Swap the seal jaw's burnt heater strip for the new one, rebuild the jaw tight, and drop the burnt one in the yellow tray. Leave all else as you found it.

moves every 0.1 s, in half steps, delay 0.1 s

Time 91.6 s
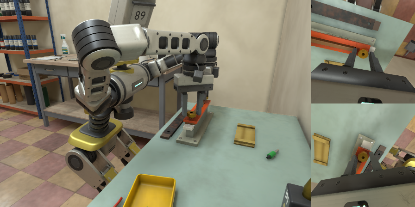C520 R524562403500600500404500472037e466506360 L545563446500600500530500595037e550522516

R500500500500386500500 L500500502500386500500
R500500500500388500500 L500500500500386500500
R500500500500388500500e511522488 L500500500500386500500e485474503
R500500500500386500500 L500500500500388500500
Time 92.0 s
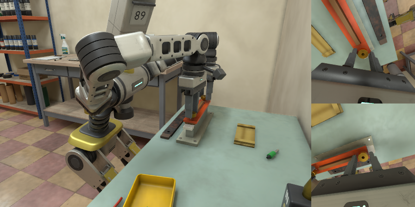C520 R524562403500600500456500410037e469512357 L544563446500600500450500586037e547517517

R500500500500386500500 L500498500500388500500
R500502498500386500500e510520492 L500500500500386500500e483470502
R500500500500388500500 L500500500500386500500
R500500500500388500500 L498500500500388500500
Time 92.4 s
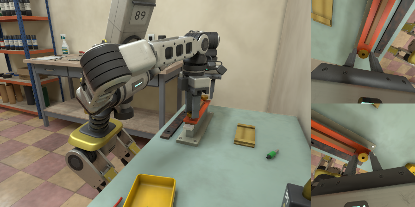C520 R524563403500600500538500407037e471516355 L545563446500600500402500521037e544511518

R500500500500386500500e509518496 L500500500500388500500
R500500500500386500500 L500498500500386500500e473468500
R500498500500386500500 L500498500500386500500
R500500500500388500500 L500500500500388498500
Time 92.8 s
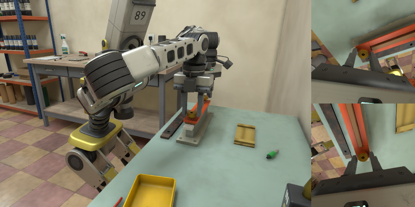C520 R524562403500600500594500466037e473520354 L544563446499600500419500441037e540505518

R500500500500388500500e509518496 L500500500500388498500
R500500500500386500500 L500500500500386500500
R500500500500386500500 L500498500500386500500e467468491
R500502500500386502500 L500500500500388500500
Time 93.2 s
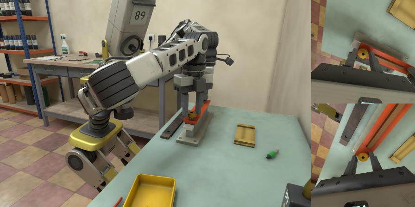C520 R524562403500600500593500537037e475525353 L544563446500600500478500402037e534499517

R500500500500386500500e509514498 L500500500500388500500
R500500500500388500500e502502500 L500500500500386500500
R500500500500388500500e498496502 L500498500500386500500e474482490
R500500500500392500500 L500498500500394500500
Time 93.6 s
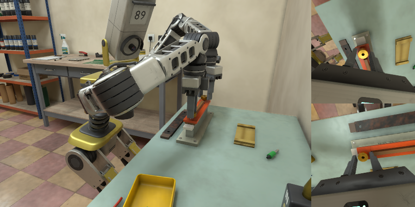C520 R524562403500600500535500594037e476527352 L545563446500600500558500419037e526492514

R500500500500420500500 L502500500500422500500
R500500500500452500500 L500500500500452500500
R500500500500478500500 L498500500500478500500
hold
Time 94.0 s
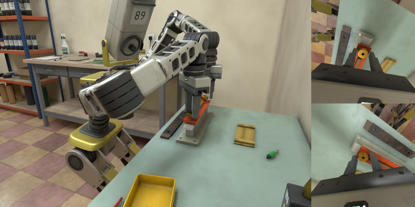C520 R524562403500600500469500595037e477529352 L545563446500600500596500472037e522490512

L500500500
R500500500500502500463 L500500500500502500463
hold
hold
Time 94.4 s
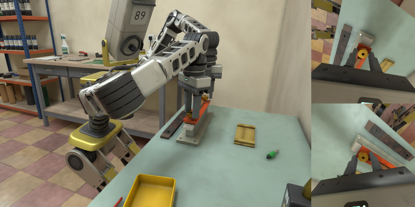C520 R524562403500600500464500593037e477529352 L545562446500600500597500478034e522489512

hold
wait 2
R500500500498544500500e494486501 L500500500500544500500
R500500500498590500500 L500500500500590500500
R500500500500610500500 L500500500500610500500
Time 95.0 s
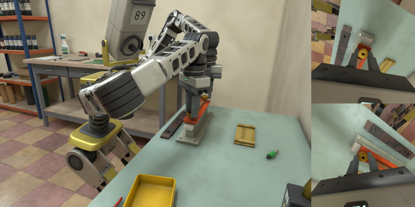C520 R524562403500600500475500597027e477528352 L544562446500600500594500466027e523490513

R500500500500612500500e489480504 L500500500500612500500
R500500500500614500500 L500500500500614500500
R500500500500614500500 L500500500500614500500
R500500500500614500500e491480504 L500500500500612500500
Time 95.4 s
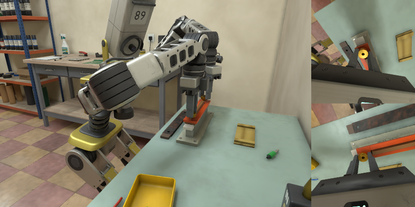C520 R524562403500600500554500584027e475524353 L544563446500600500539500408027e531496516

R500500500500614500500 L500500500500612500500
R500500500500614500500 L500500500500614500500
R500500500500612500500e490480506 L500500500500614500500e522528503
R500500500500612500500 L500500500500612500500
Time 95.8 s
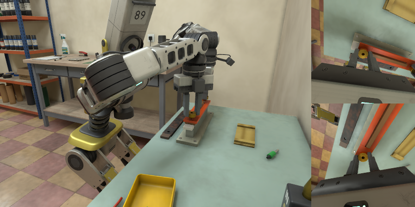C520 R524563403500600500599500516027e473520354 L544563446500600500458500409027e538503518

R500500500500614500500 L500500500500612500500
R500500500500614500500e490476510 L500500500500614500500
R500500500500614500500 L500500500500614500500
R500500500500614500500 L500500500500612500500e516524500
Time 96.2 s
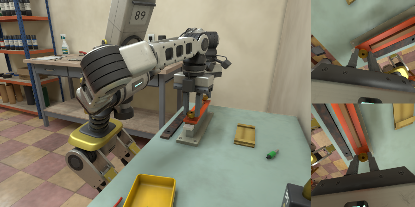C520 R524563403500600500584500446027e471516355 L544563446500600500408500460027e543510518

R500500500500612500500 L500500500500612500500
R500500500500612500500e489476512 L500500500500614500500
R500500500500614500500 L500500500500614500500
R500500500500614500500 L500500500500614500500
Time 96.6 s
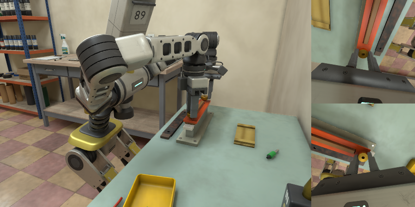C520 R524563403500600500507500400027e468511357 L544563446500600500414500551027e547515518

R500500500500614500500e488474516 L500500500500612500500e509520496
R500500500500614500500 L502500500500612500500
R500500500500612500500 L502500500500614500500
R500500500500612500500 L502500500500614500500
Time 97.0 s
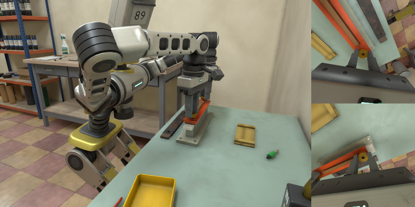C520 R524563403500600500438500422027e466506361 L544563446500600500469500595027e549520517

R500500500500614500500e493486511 L502500500500614500500e507518495
R500500500500612500500e498496502 L500500500500612500500e502502500
R500500500500606500500 L500500500500604500500e500496502
R500500500500576500500e497494503 L500500500500576500500
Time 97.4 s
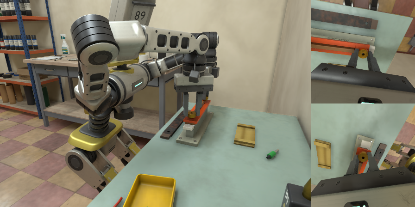C520 R524563403500600500400500503027e465503363 L544563446500600500559500581027e551524516

R500500500500544500510 L500500500500544500510
R500500500500518500500 L500500500500518500500
hold
R500500500500500500500
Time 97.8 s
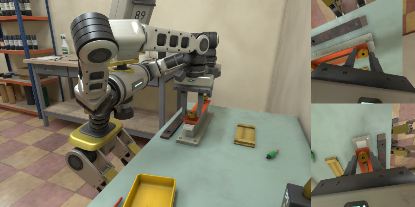C520 R524563403500600500409500541037e464502363 L544563446500600500585500553037e551525516

R500500500500492500500 L500500500500492500500
R500500500500454500500 L500500500500454500500
R500500500500412500500 L500500500500412500500e491478504
R500500500500390500500 L500500500500392500500
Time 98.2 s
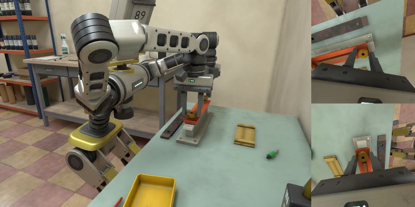C520 R524563403500600500404500528037e465503363 L544563446500600500577500564037e551524516

R500498500500388500500 L500498500500388500500
R500500500500388500500e509524486 L500500500500386500500
R500500500500386500500 L500500500500386500500
R500500500500386500500 L500500500500386500500e487472505
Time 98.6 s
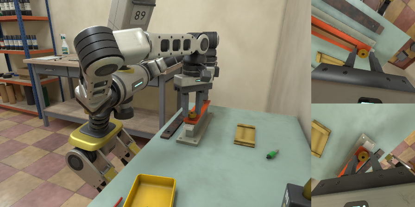C520 R524563403500600500414500450037e467509359 L544563446500600500506500600037e549519517

R500500500500386500500 L500500500500386500500
R500500500500386500500 L500500500500388500500
R500500500500388500500e508520492 L500500500500388500500e483472502
R500500498500388500500 L500500500500386500500
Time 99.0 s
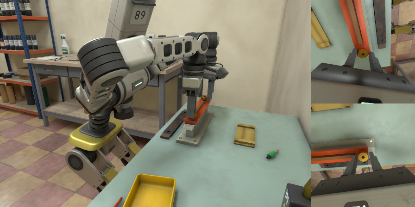C520 R524563403500600500480500402037e470514356 L544563446500600500430499572037e546514518

R500500500500386500500 L500498500500386498500
R500500500500386500500e510520494 L500500500500388500500
R500500500500388500500 L500500500500388500500e477470501
R500500500500388500500 L500500500500386500500
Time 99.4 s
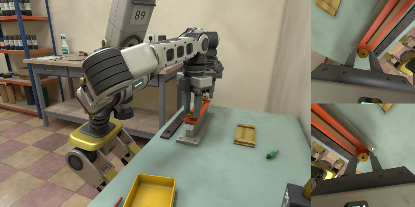C520 R524563403500600500559500419037e472518355 L545563446500600500400500496037e542508518

R500500500500386500500 L500498500500386500500
R500500500500386500500e509518496 L500500500500388500500e472468496
R500500500500386500500 L500500500500388500500
R500500500500386500500 L500500500500386500500
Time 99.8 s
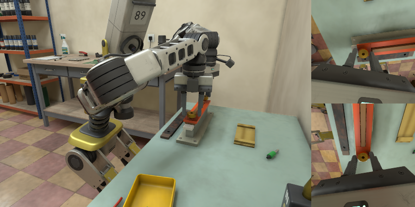C520 R524562403500600500598500479037e474523353 L545563446499600500428500430037e536501517

R500500500500388502500e509516498 L500500500500386500500
R500500500500388502500 L500500500500388500500
R500500500500386500500 L500498500500388500500e460468485
R500500500500386500500e502504498 L500498500500386500500e468474487
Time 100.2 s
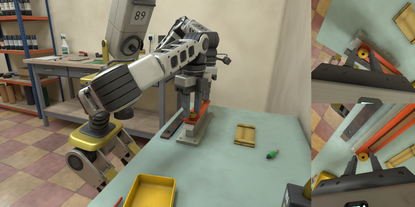C520 R524562403500600500575500566037e476526353 L544563446500600500514500401037e530495516

R500500500500388500500e498496500 L500498500500386500500e489490493
R500500500500388500500 L500500500500388500500e493494494
R500500500500392500500 L500502500500394500500
R500500500500420500500 L498500500500420500500
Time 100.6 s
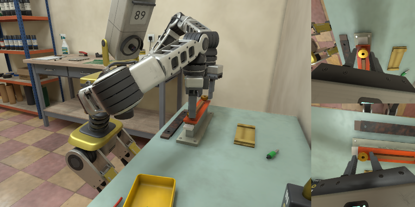C520 R524562403500600500512500599037e477527352 L545562446500600499576500435037e526492514

R500500500500452500500 L500498500500452500500
R500500500500478500500 L502500500500480500500
L500500500500494500500
hold
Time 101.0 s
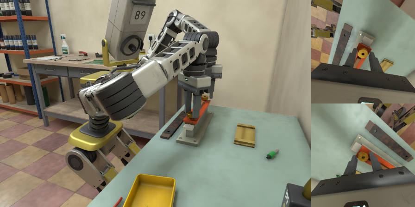C520 R524562403500600500461500592037e478530352 L545562446500600500598500481037e522489512

R500500500500502500463 L500500500500500500463
hold
hold
hold
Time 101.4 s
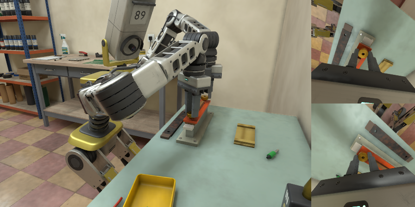C520 R524562403500600500461500592027e478530352 L544562446500600500598500482027e522489512

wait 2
R500500500500546500500e493486503 L500500500500546500500
R500500500500592500500 L500500500500594500500
R500500500500610500500 L500500500500612500500
R500500500500612500500e491482502 L500500500500612500500
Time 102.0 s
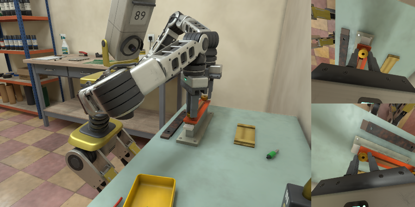C520 R524562403500600500493500600027e477528352 L544562446500600500587500451027e525492514

R500500500500614500500 L500500500500614500500
R500500500500614500500 L500500500500614500500
R500500500500614500500e490478506 L500500500500612500500
R500500500500614500500 L500500500500612500500
